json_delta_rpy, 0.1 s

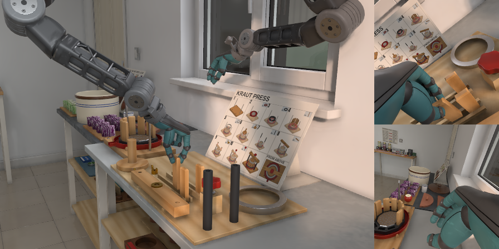R 399 -67 312, -3 45 -89, 87 45 20, 20, tips 15 29 124, 23 64 125, 6 64 126, -10 40 66. L -27 -13 125, 1 1 -100, -63 78 0, 7, tips 15 -34 124, 23 -56 126, 6 -57 125, -10 -41 60. Base. Camera -1046 -229 466, 96 17 -22, 18 -98 0

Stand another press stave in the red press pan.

{"left": {"position": {"x": 2.7, "y": 0.2, "z": 20.4}, "rotation": {"roll": 0.0, "pitch": 0.0, "yaw": -0.2}, "grip": 0.00, "ring": {"ring_x": 0.0, "ring_y": -0.5, "ring_z": -1.0}}}
